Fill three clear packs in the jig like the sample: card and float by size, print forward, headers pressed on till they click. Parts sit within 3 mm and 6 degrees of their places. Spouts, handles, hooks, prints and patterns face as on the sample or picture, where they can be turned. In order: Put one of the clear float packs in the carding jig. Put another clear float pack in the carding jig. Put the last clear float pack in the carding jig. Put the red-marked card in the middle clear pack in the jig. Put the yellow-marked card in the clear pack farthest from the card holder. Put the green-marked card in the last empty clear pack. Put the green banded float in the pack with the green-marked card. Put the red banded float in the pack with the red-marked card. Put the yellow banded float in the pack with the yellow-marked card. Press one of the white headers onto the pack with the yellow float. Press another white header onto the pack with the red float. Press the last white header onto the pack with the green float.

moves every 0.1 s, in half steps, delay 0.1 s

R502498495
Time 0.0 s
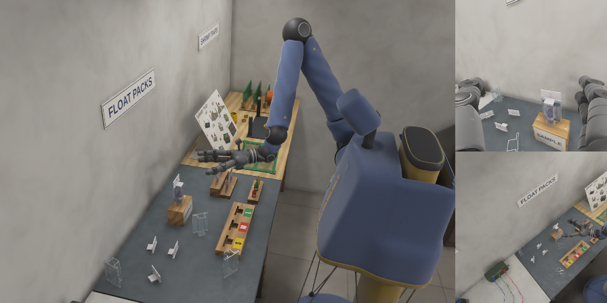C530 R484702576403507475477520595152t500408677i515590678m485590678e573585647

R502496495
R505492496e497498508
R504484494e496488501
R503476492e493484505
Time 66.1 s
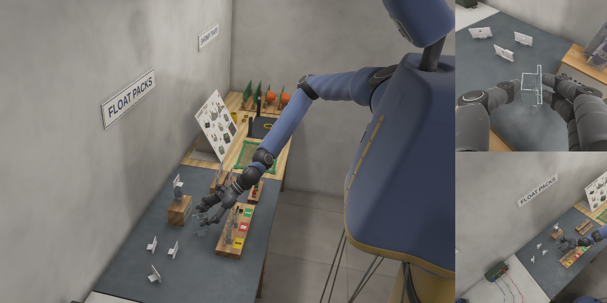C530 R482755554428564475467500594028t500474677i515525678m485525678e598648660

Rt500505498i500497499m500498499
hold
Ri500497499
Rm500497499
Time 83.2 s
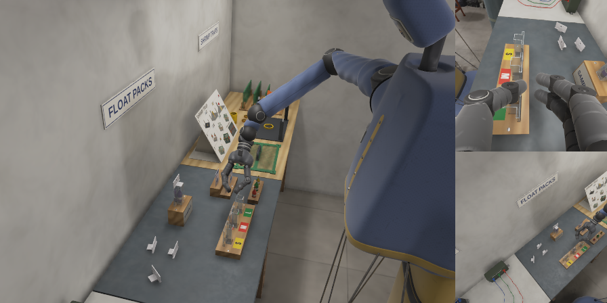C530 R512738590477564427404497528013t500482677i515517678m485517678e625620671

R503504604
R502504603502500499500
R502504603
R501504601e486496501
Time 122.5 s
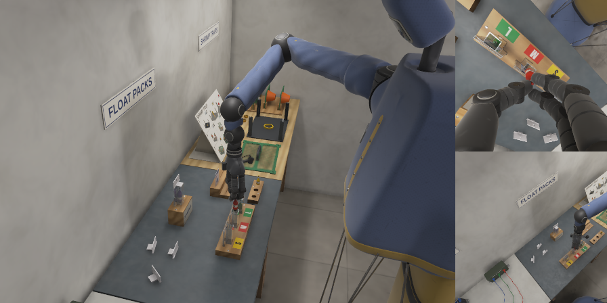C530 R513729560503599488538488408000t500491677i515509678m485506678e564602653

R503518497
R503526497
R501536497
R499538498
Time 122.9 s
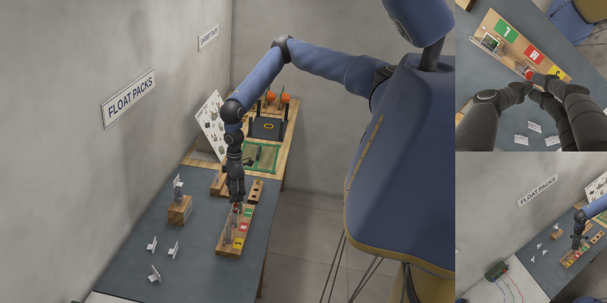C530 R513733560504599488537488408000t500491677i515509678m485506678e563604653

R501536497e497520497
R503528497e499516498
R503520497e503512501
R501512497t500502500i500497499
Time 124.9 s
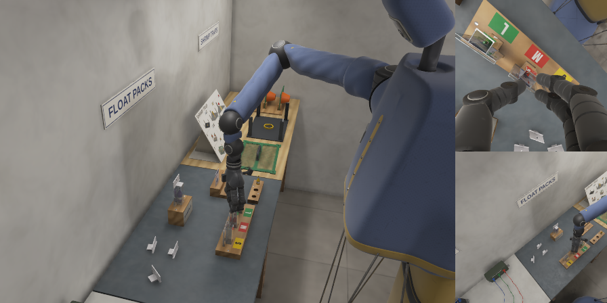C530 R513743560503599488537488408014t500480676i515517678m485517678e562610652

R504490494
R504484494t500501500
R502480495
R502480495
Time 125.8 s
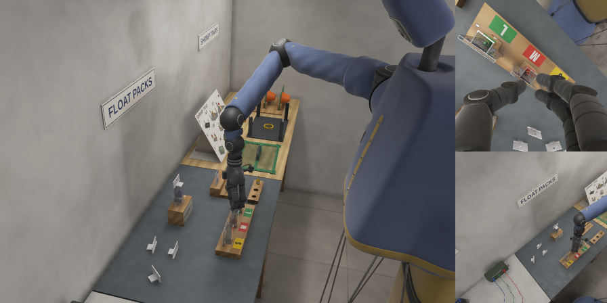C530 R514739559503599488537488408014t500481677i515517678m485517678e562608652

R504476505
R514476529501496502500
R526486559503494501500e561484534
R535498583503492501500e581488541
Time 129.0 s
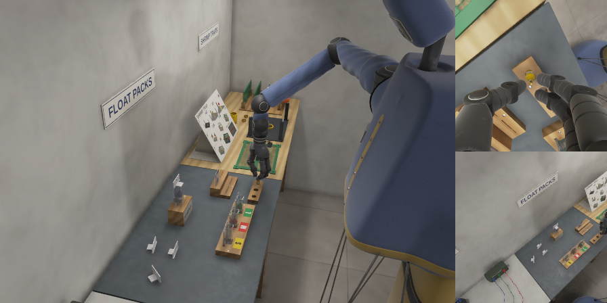C530 R544756640502600492562492422014t500481677i515517678m485517678e628609673

Rt500505500i500497501m500496500
Ri500496501m500495500
Rt500506500i500496500m500495500
Rt500506500i500494500m500495500
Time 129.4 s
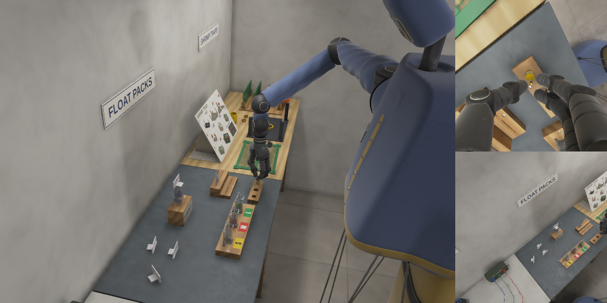C530 R544756640502600492562493422009t500484677i515516678m485515678e629609673

Rt500505500i500494500m500495500
Rt500505500m500495500
Rt500502499i500498499m500499499
Rt500503498i500497498m500498499
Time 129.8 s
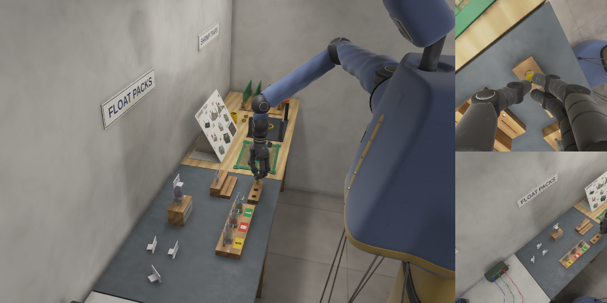C530 R544756640502600492562493422000t500490677i515510679m485509678e629609673

hold
Rt500503499i500497499m500498500
hold
R501496497
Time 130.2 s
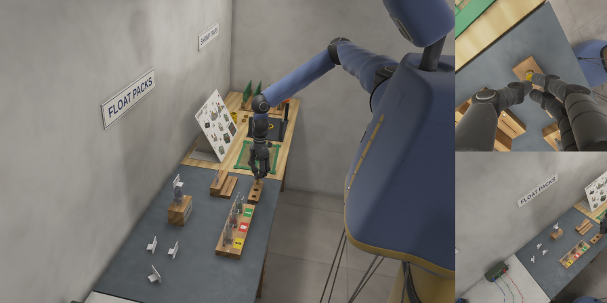C530 R544756640502600492562493422000t500491676i515509678m485507677e629609673

R501484497
R501468497
R499440492
R496418484
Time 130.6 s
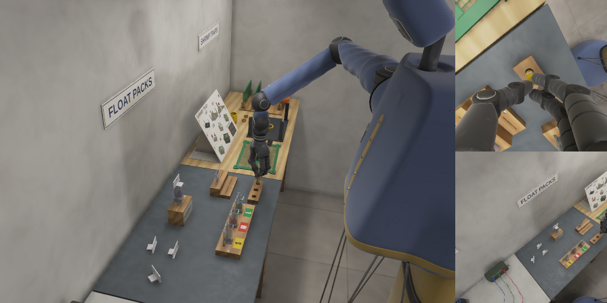C530 R544752640502600492562493422000t500491676i515510678m485507678e630608673

R489410461
R479418435
R469442411499498498500e451484500
R462464399499496498500e426488497
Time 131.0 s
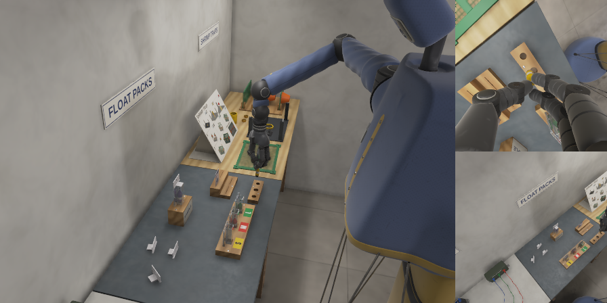C530 R540734628501600492562493422000t500492676i515510678m485507678e629604673

R461478393e416494495
R463482390499498498500e413496492
R464482389499498498500
R463482390500496500500
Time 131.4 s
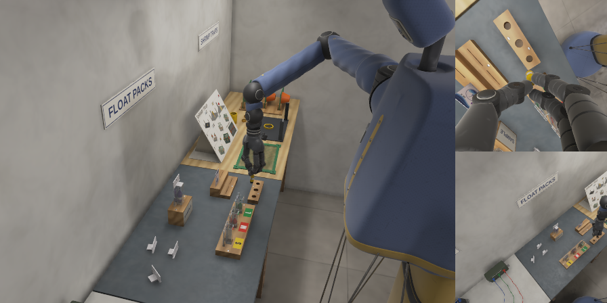C530 R533731609502600493563493423000t500491676i515510678m485507678e615603671

R463482390
R463482392497498499500e404498476
R463482392497498499500e400494471
R463484392e399496467
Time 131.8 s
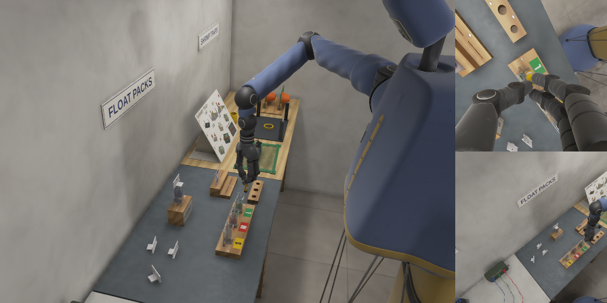C530 R525728586503600493565492424000t500492676i515510678m485507678e593602667

R463484392500496500500e398500461
R463482392e399500456
R463482392e402500453
R463482390498498501500e404502448
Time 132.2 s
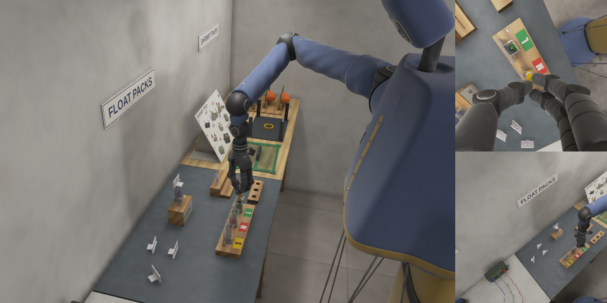C530 R517725564503600493566493425000t500492676i515510678m485507678e570601657

R463484392498496501500
R465486396
R471506410500498500500e421510441
R476526430
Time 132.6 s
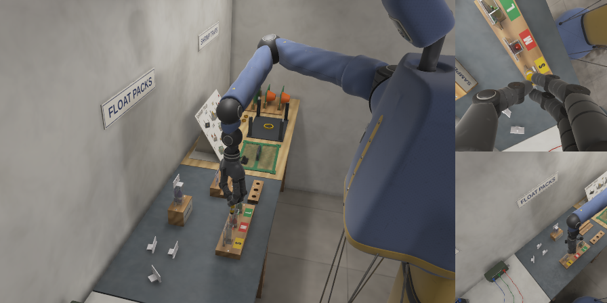C530 R509723540504600493568492427000t500492676i515510678m485507678e544602640

R486534460
R497530486
R504516499
R504504499
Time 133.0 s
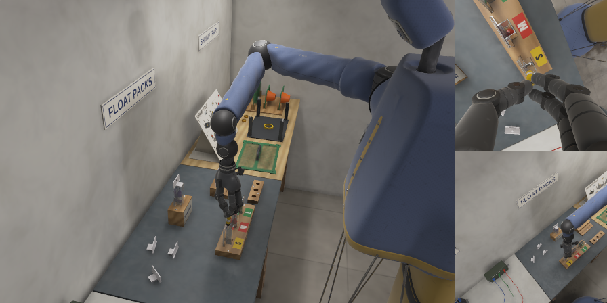C530 R507729535504600493568492427000t500492676i515510678m485507678e539606635

hold
hold
hold
hold
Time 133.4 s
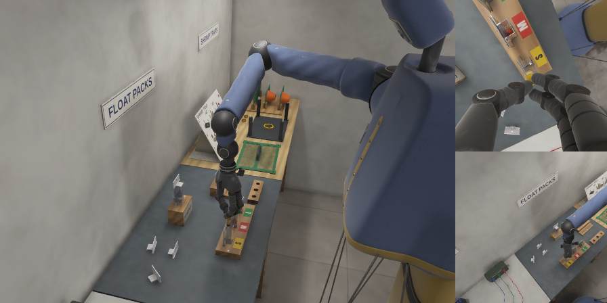C530 R507729535503600493568492427000t500492676i515510678m485507678e539607635

R502498499499502498500
R503498501499508498500
R501500502499516496500
R500502500500522494500
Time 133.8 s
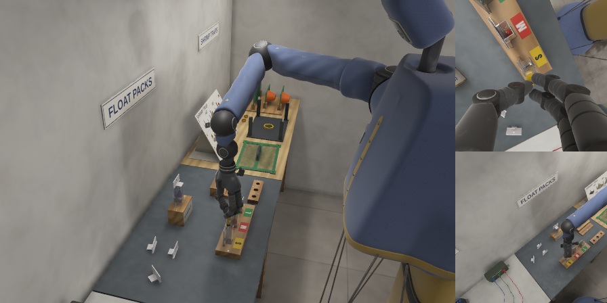C530 R507730535504600492564491423000t500492676i515510678m485507678e540607636

R498504501500526494500
R498502501498526494500
R500500500498520494500
R502500499499512496500
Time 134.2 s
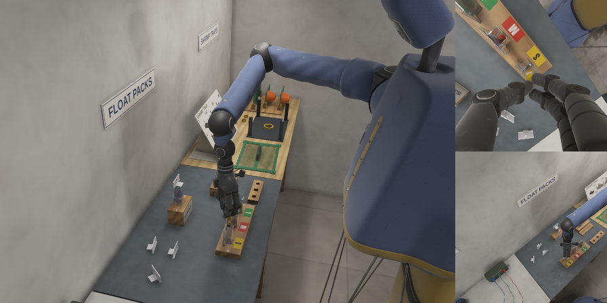C530 R507731536507599490550487414000t500492676i515510678m485507678e541609637

R502504499e507502506
R501508497e503502503
R501514497
R501522497
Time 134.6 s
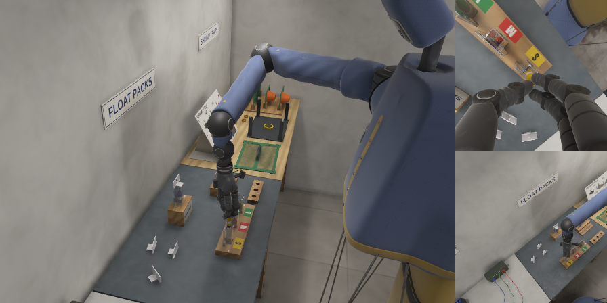C530 R507732536508599489547487413000t500492676i515510678m485507678e542610637

R501528497
R501532497
R501532497
R501526497
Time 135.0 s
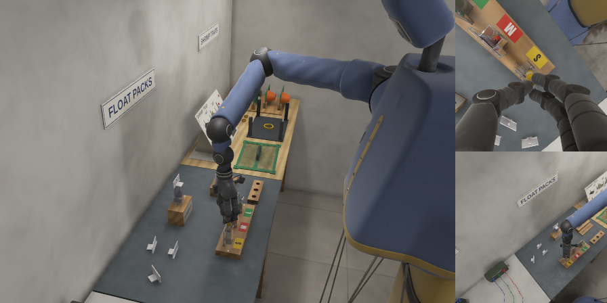C530 R507739536508599489547486413000t500492676i515510678m485507678e541614637

R503516497
R503508497t500501500
R501502497i500499500
Rt500499500i500501500m500501500
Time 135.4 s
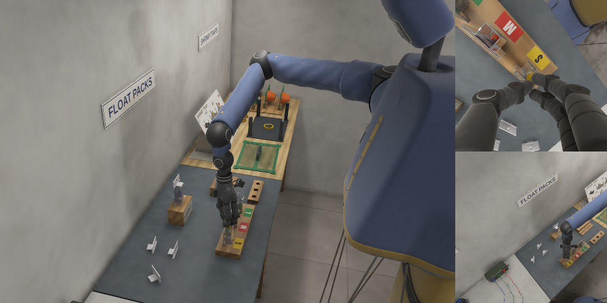C530 R507742536508599489547487413000t500491676i515509678m485507678e541617636

Rt500498500i500502500m500503500
Rt500496500i500504500m500504500
Rt500495500i500505500m500505500
Rt500492500i500506500m500508500
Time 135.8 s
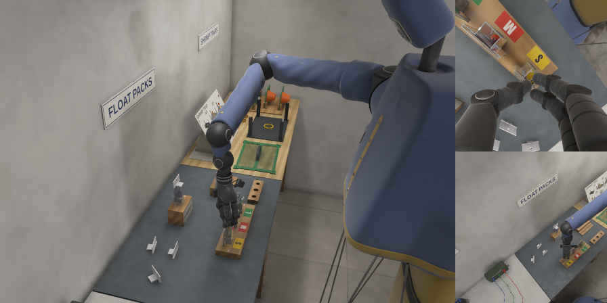C530 R506742536508599489547487413002t500488677i515513678m485510677e541617636

hold
hold
Rm500503501
hold
hold
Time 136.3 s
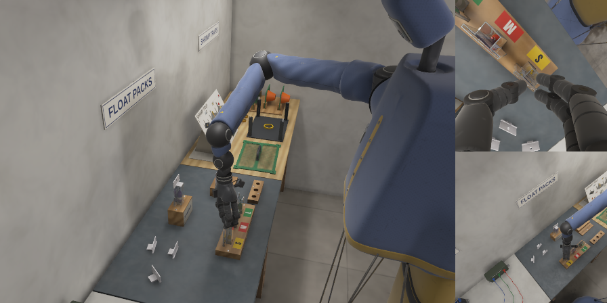C530 R506742536508599489547487413013t500481677i515517678m485517678e541617636

R501486497t500497500i500503500m500503500
R494478496502498499500
R467482494505486496500t500497500e464478469
R440496490509474490500e436478442
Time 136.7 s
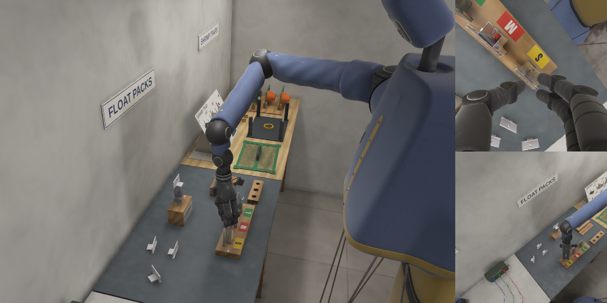C530 R505740536508599490548487413018t500479677i515520678m485520678e541615636

R413510487512464487500e413482412
R402520487516458485500e402488389
R398526487517458484500e399492370
R400526488519458488500
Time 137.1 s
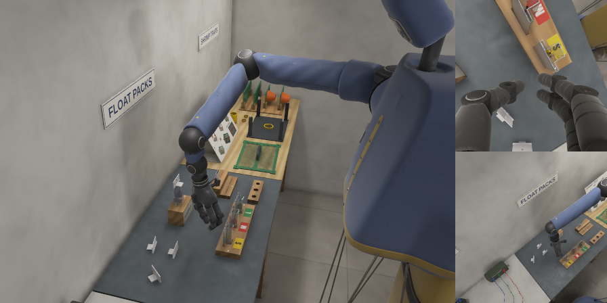C530 R487743534520598502568488428020t500478677i515520678m485520678e524611618

R402524487520456490500
R402524487522456491500
R402526487523456493500
R402528487524456495500
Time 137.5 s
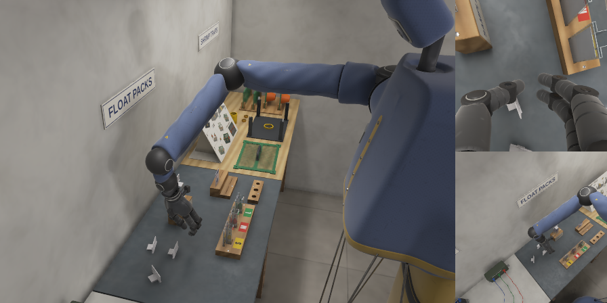C530 R466749532525594522586489451020t500478677i515520678m485520678e507611588

R402528487523458497500
R405528488523458499500e463526338
R414526489522460500500e475520346
R425520489520464503500e486526368
